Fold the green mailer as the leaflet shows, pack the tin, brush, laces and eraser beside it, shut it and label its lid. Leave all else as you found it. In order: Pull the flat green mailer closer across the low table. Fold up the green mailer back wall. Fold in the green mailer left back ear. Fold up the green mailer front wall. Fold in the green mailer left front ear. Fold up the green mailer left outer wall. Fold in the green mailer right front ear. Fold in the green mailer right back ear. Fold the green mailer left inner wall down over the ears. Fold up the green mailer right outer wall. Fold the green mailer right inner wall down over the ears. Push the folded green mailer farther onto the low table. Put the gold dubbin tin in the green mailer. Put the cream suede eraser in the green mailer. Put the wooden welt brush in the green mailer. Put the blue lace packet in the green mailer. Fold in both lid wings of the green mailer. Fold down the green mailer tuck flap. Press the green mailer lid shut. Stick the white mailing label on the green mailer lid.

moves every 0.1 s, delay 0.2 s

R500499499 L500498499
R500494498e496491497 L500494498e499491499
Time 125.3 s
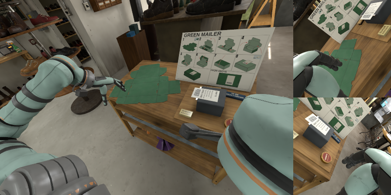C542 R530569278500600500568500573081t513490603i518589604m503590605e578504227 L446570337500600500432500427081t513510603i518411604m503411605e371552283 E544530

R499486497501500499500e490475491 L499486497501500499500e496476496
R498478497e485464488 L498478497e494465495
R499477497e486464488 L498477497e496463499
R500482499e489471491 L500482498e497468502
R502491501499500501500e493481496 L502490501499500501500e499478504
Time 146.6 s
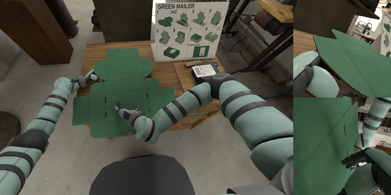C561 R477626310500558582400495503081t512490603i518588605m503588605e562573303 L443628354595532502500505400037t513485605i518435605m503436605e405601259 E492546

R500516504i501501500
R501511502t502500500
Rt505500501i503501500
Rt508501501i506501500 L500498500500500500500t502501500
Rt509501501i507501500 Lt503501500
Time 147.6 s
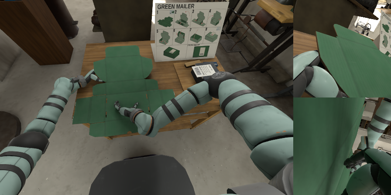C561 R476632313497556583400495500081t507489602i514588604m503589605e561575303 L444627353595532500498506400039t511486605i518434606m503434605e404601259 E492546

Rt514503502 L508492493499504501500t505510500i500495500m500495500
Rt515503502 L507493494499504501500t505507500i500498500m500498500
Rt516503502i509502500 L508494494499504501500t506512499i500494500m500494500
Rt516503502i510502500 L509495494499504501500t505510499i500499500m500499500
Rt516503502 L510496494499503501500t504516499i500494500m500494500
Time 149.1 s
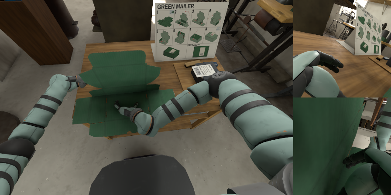C561 R475631313497556583400495500081t511489603i517589604m503589605e561574304 L452618337592535481480501402080t513508604i518415605m503416605e395601249 E492546

Rt519504501 L503512479t500505498
R501509500t520504501i512500500 L501508489t498503499e497502492
L502503496t495505498e498499499
L501497505t493505498
Rt520505501i513500500 L499492513t493501500i500501500m500501500
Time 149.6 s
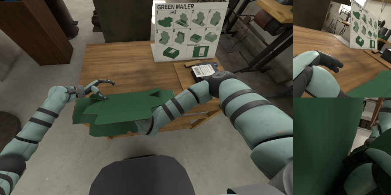C561 R475631313497556583400495500081t511489603i517589604m503589605e561574304 L453622327592535481480500402079t519507604i518415605m503416605e392603242 E492546

L495490523501497502500t494499500i500502500
Rt520505500 L489491529501494504500t493496501i500503500m500503500
Rt519505500 L484497529501490506500t492490502i500502500m500502500
Rt520505500i512499500 L482505525502488507500t490481503i500508501m500505500
L479512518502487508500t488472502i499514501m500508500
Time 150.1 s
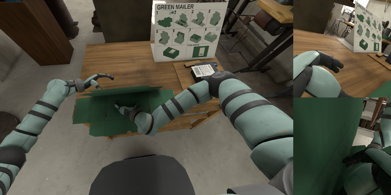C561 R475631314497556583400495500081t511489603i518590604m503589605e560574305 L449618339591540488488499401077t527508603i518418605m503418605e392599250 E492546

Rt522505500 L477511512501487508500t497474499i499516501m500509500
Ri512499500 L478510506501490508500t500476496i500516499m500510499
Rt523506500 L482508502500493506500t498509499i501497499m500503500
L489504501500496503500t498521500i501487499m500495500
Rt524506500
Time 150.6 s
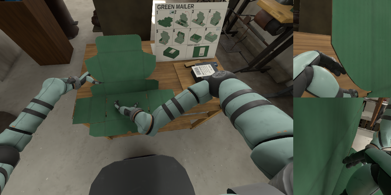C561 R475631314497556583400495500081t511489603i518589604m503589605e561574304 L439624345586551506506500400029t515475604i517438606m503429605e389597247 E492546

Ri512499500
Rt524506500 Lt500505500
Rt523506500 Lt500503500
Rt522506501
Rt521506501 L500500500
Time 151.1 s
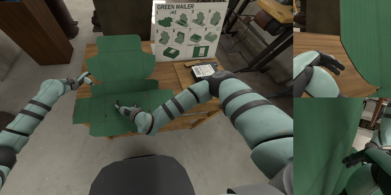C561 R475631314497556583400495500081t512489603i518589604m503589605e561574304 L437625345585553508509500400062t512498605i518423605m503423605e389597247 E492546

L500501501
Rt520506501
Ri512498500
Lt500499500
hold
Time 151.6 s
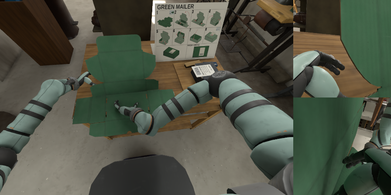C561 R475631314497556583400495500081t512489603i518589604m503589605e561574304 L437625345585553508509500400063t512499605i518423605m503423605e389597247 E492546

Rt520507501e505513494
Re515529485
R501510499e521540476
Re520544470
Ri511497500e517543466
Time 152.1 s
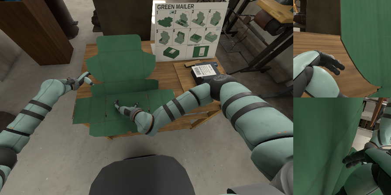C561 R475631314497556583400495500081t512489603i518590604m503589605e567583299 L437625345585553508509500400063t512498605i518423605m503423605e389597247 E492546

Re513542462
Rt521508501i510496501e509540459
Ri510494502e505538457
Ri510492502e501528466
Ri509491503
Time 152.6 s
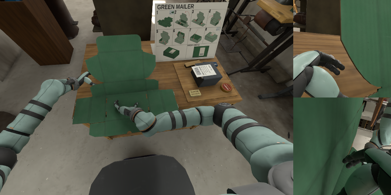C561 R475631314497556583400495500081t512489603i518590603m503589605e573604280 L437625345585553508509500400063t512498605i518423605m503423605e389597247 E492546

Ri509490503
Ri509488503
Ri508488503
Rt521509501i508487503 L498499499
L490500497500498501500
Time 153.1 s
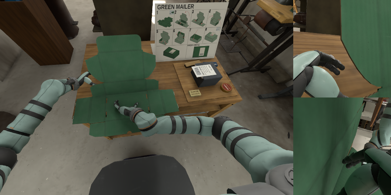C561 R475631314497556583400495499081t512488603i518589604m503589605e573606276 L438625346585553508509500400062t512498605i518423605m503423605e389597247 E492546

Ri508486503 L482500494499497502500
Rt522510501 L483496485497497501500
Ri508485503 L491491477495497498500
Ri507485503 L506490474493498494500
Rt522511501 L521491476490499490500t500499500i500502500m500502500
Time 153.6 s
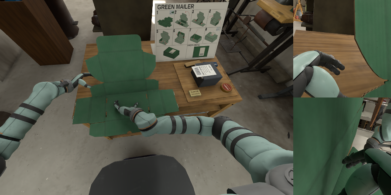C561 R475631314496556583400495499081t512488603i518588604m503589605e573606276 L431624339584553510514496401062t512498605i518423605m503423605e383594240 E492546

L531495483489499488500t501496500i500504500
L534499490490499488500t502489500i499509500m500505500
Rt523512501 L528501496493499491500t503478498i499514499m500508499
L520502499495499494500t502476496i499516498m500510499
L514502501t500504500i500498500m500502501
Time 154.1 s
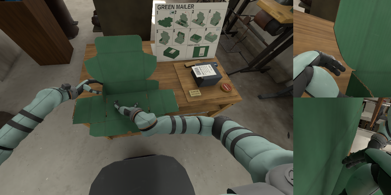C561 R475631314496556583400495499081t513488603i518588604m503589605e573606276 L445622331593538504514477404044t512487605i517432605m503428605e382594238 E492546

Rt524512501 L510501501499500498500t499511501i501496501m500501501
Rt523513502 L507501500500500498500t500514502i501495501m500500501
Rt522513502 L506501500t500504500i500502500m500503500
Rt520513502 L506501501500499499500t501496500m500501500
L506501501500499499500t501490499i500505500m500501500
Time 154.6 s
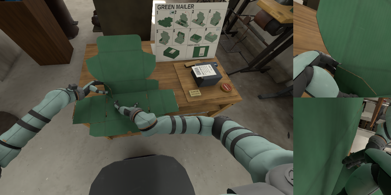C561 R475631314496556583400495499081t513488603i518588604m503589605e573606276 L450622331594534503513474404044t512490605i518433605m503433605e384596239 E492546

L505501501t501491499m500501500
Rt520514502 L504501501500500499500t500493499i500503499m500502499
L504501501t500494499i500505499m500503499
L504501501500500499500t500494499i500505499m500503499
L503500501t500493499i500506499m500503500
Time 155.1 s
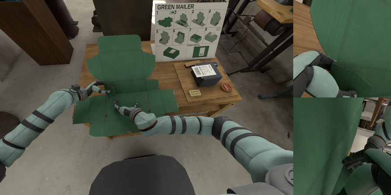C561 R475631314497556583400495500081t512489603i518588604m503589605e573607276 L453623331595532504513474404031t513481604i518438605m503436605e385598239 E492546

Lt500493499i500506499m500503500
Rt521514502 Lt501493499i500506499m500503500
Lt501492499i500507499m500504500
Rt520515502 Lt501492499i500508499
L501500500t500492498i500508498m500504499
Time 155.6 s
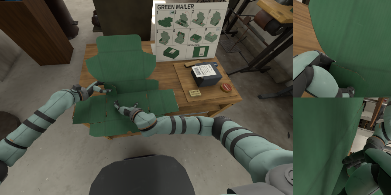C561 R475631314497556583400495500081t512489603i518588604m503589605e573607276 L453623331595531504513474404017t513472603i518444604m503441604e386598240 E492546

Lt500496499i500505500m500503500
Rt519515503 Lt499501500i500501500m500501500
Lt499504501i500499501m500500501
Ri507485503 L497498499t500502500
Rt519515503 L488497498t500498500i500501500m500500499
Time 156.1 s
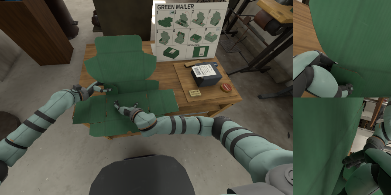C561 R475631314497556583400495500081t512489603i518588604m503589605e573607276 L453623331595531504513474404014t513472603i518446605m503444605e386598240 E492546

L480495498t500497499i500501499m500500499
Rt518515503 L476494497t500499499i500500499m500498499
L476495497t500498499i500502499m500499500
Rt519515502 L477495497t501500500i500501500
R502506501496501499500 L477494497t500505501i500497500m500496501
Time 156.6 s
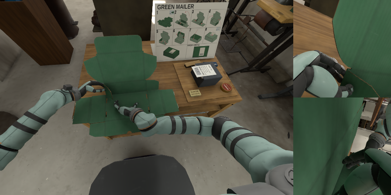C561 R475631314497556583400495500081t512489603i518588604m503589605e573607276 L443621330595531504513474404014t513470602i518445604m503443604e382596236 E492546

R502496501490501499500 L478495496t500515502i500488501m500489501
R502488502484500498500t519516502i506484503m500499500 L479495496501499502500t499510502i500494501m500495501
R503489503481500498500i504488502 L481493493503499506500t499512501i500491501m500493501
R504492504481501499500t508509501i499501501m500497500 L487493490505499511500t500512500i500490500m500491500
R505494505481501499500t504504500i495511499 L496494488507499514500t500511500i500492500m500493500
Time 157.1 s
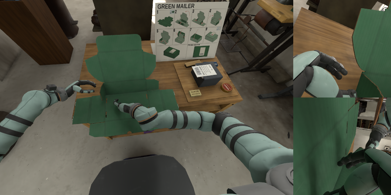C561 R476628313499571570400497501068t526501606i524573607m503589605e573602280 L431619327593535506515476404034t513482604i518437605m503435605e378592229 E492546

R505496506481501499500t490495500i494510498m500497500 L503496487507499516500
R505497507481501499500t488490499 L506496488507498516500
R505498507481501499500t486492499i498501499m500497500 L507497488507499516500
R505499507481501499500t491500499i499499500m500499500 L507496488508499517500
R505499506481501499500t495498499i499500500 L506497488508499517500
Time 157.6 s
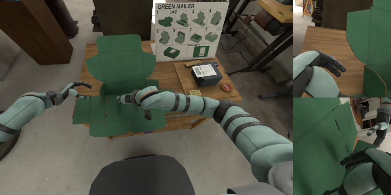C561 R478627316502591541400500503074t518497605i518583606m504585605e573594289 L431618321579559514522495403052t513493604i518429605m503428605e372584224 E492546

R505498506481501499500t498501500i499499500m500499500 L506497488507498517500
R505500507482500499500t499509501i500492501m500495500 L506497488507498516500
R504503507482500499500t499502500i500498500m500497500 L506497489508499516500
R504506505485501499500t500505500i500498500m500498500 L506497489508499517500
R502512502t500495499i500503499m500499500 L506497488507498517500
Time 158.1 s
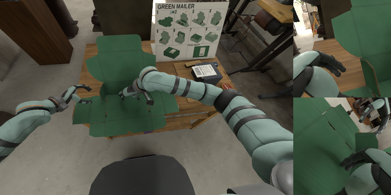C561 R481628320504600504400504504066t513502605i518579606m504581605e571586295 L433617315554579528522519404052t513493604i518429605m503428605e376592217 E492546

R501514499498500500500t500501500i500499500m500498500 L506497487507498517500
R502511498t500497499i500501499 L506498488508499517500
L506499489507499516500
L506500489507498516500
Ri501501500 L508500488507498517500
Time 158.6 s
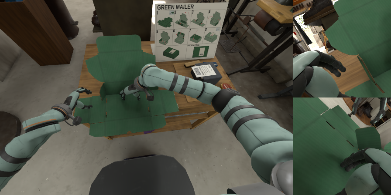C561 R480631321501600500400501504067t513500604i517579605m503580604e570587295 L435616309526587542517538409052t513493604i518429605m503428605e382600212 E492546

Ri501501500m501500502 L512500486507498517500
L516501484508499516500t500499500m500501500
L521503482508499516500
Ri501501500 L524505481507498517500i500501500e526516488
L525505480507498517500m500501500
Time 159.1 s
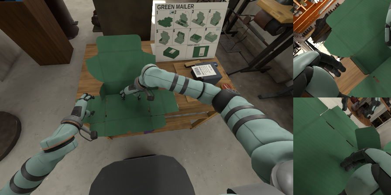C561 R480630321501600500400501504068t513499604i517579605m503580604e571587295 L441617302500585553506553416051t513492604i518429605m503429605e394609204 E492546

Rm501500503 L525505480507499516500t500499500m500501500
Ri501501501 L526505479507499516500
L527506475507498515500t500499500i500501500m500501500e521507487
L528507469506499511500e518504483
Ri501501500 L526510465503500507500e515500478
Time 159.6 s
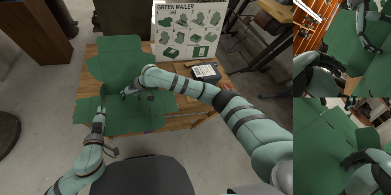C561 R480630321501600500400501504068t513499604i518580606m503580605e571588295 L456620288472571565490565424049t513491604i518430605m503430605e407615197 E492546

L522514465e511498478
L516518474e507497484
Rm501500503 L507524491500500500500e503499495
L500523506e501502505
Ri499499499 L497512516e500505512
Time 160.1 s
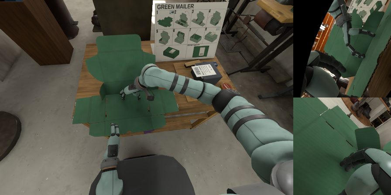C561 R480630321501600501400501504068t513499604i519580606m503580605e570588295 L465629276469568566487566426048t513491604i518430605m503430605e413615188 E492546

L497501517
L498498510
hold
L500499500
hold
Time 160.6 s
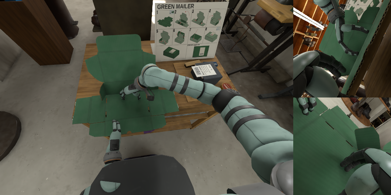C561 R480630321501600501400501504068t513499604i518579605m504579605e571587295 L464632281469569566487565425048t513491604i518430605m503430605e413616192 E492546

L500495501501500500500
L500486500502498501500
L500478501503497503500
L499473503504496504500t500499500
Rm501501502 L499471507506494504500
L498473514507493504500t499496500e515508514
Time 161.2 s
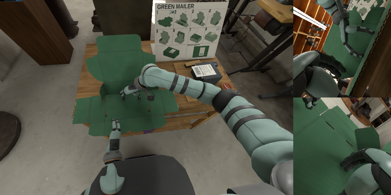C561 R480630321501600501400500504068t513499604i518579605m504579605e571587295 L464626282465565567487567427050t513493604i518430605m503430605e416617192 E492546

L497478520506493502500t499496500i500501500e514508519
Ri500500501 L495484526504495499500t500486500i499507500m500503500e512507521
L494491529500498496500t501476498i499512498m500506499e507505520
Rm501501503 L493497528496502493500t502466495i499517497m500509498e502504518
L493501525492505490500t502475496i500510498m500506499e498502515
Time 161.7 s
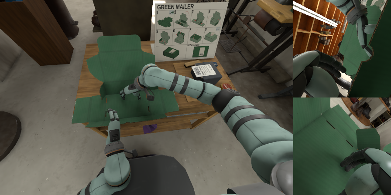C561 R480630321501600501400501504068t513499604i518580605m503580605e570588295 L462614293456559568494573432045t513492604i517437605m503433605e423621201 E492546

L494505522489507489500t500501500i501494501m500500501
L495507519488507489500i501492502m500500502
L495509515487505488500t500509502
L495511513487504488500i500501501m500503500
L495512512487503489500t500499501i500503500m500502499
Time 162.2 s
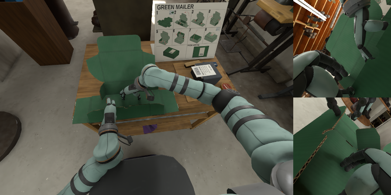C561 R480630321501600501400501504068t513499604i518580606m503580605e570588295 L460617303475577559499561421026t513477603i518439605m503437605e423622208 E492546

Rm501501502 L496511509488503491500t501494499i500505499m500502499
L497509506t501492499i500505499m500502499
L497506505497500496500t501504502i500498501m500500501
L495503503496500491500t501505502
L494501501493501486500t502507502m500498500e497500500
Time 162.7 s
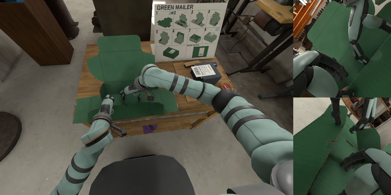C561 R480630322501600501400501504068t513499604i518580606m502580606e570588296 L459620307490589544503545411022t512477603i518444605m503441604e425623212 E492546

L494500499492501484500t501508502i500498500m500499500e497500500
L494498497492500484500t501509502m500499500e495500501
L495496496492500484500m500499500e493499503
L495495496492501484500t500505500i500498500m500498500
L495497495492501483500t500503499
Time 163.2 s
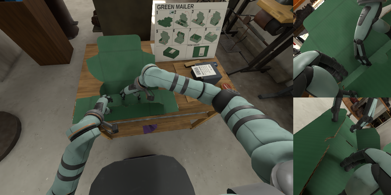C561 R480630321500600501400500504068t513499604i518580606m504580605e571588295 L458619304519594530512528405034t514486606i518439606m503439605e424622212 E492546

Rm501501501 L495498493492501483500t499501499i500498500
L494499492492501484500m500499500
L494499492492501484500t498499499i500498499m500498500
L494499492492501484500t498497500i500499500
Rm501500502 L491501489491501484500t498499500i500497500m500497500
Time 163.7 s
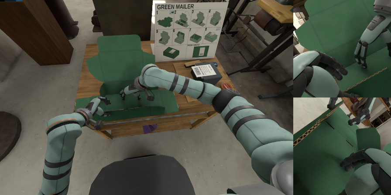C561 R480630321501600501400501504068t513499604i518580606m504580605e571587295 L456618300545588516516510402040t514490605i518437606m503437605e422622210 E492546

Ri500500499 L485504481491501484500
L477502476493501485500t499501500i500496500m500496500
L466494478497501488500
Rm501500503 L461487484500500491500t500502500i500497500e474486478
L467486489501500494500m500499500e480489486
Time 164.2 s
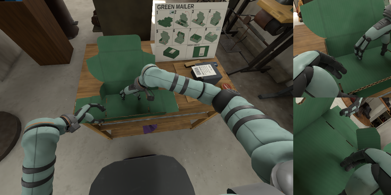C561 R480630321501600501400501504068t513499604i518579605m503580604e571587295 L448618291569572504514491401044t512490605i518433605m503432605e411617199 E492546

L478490493501500497500t501501500
Ri500500501 L490495497
Rm501501503
hold
hold
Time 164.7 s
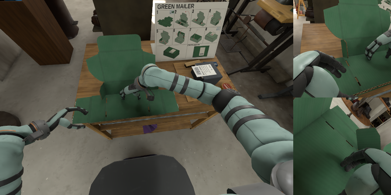C561 R480630321501600501400501504068t513499604i518580605m503579605e571587295 L436613286574567505514492401047t513491605i518431605m503431605e405613194 E492546

L492503495500500495500
L483508488500500491500t500501500i500498500m500498500
L478513479500499488500
Rm501502502 L479515473501498487500t500502500i500498500m500497500e517494469
L489514474501499489500t500504500i500497500m500497500e521496473
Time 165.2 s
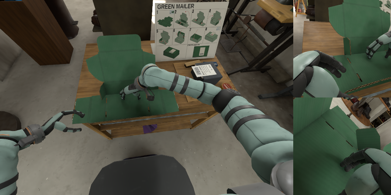C561 R480630321501600501400501504068t513499604i518580606m503579605e571587295 L429617279583556505513490401050t513492605i518429605m503429605e406611186 E492546

L501513477501499492500t500503500e520497479
L507512479500499495500t500505500i500495500m500495500e520497481
L511510482500500496500t500503500i500497500m500497500e520498485
L521506493500500497500t500503500i500497500m500497500e521502494
L528502506500500498500e518507504
